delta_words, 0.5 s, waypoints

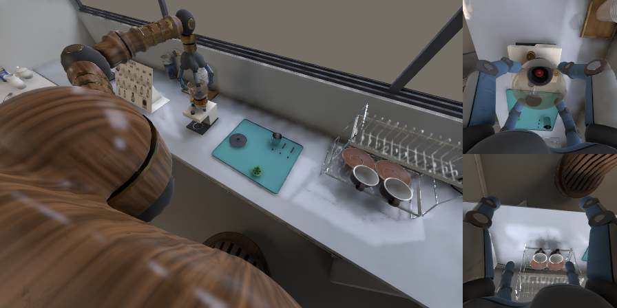R 574 345 -71, 0 100 0, -30 0 95, 195, tips 0 -110 179, 109 0 179, 0 109 179, -109 0 179. L -192 494 816, 0 100 0, -27 0 96, 106, tips 0 62 179, 63 0 179, 0 -63 179, -63 0 179. Base. Camera 1647, 0 82 57, 100 0 0

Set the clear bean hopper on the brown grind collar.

R right 0 tipaway 0m500500500r500500500 L right 0 tipaway 0 open 14t500507500i507500500m500494500r494500500 B500500500
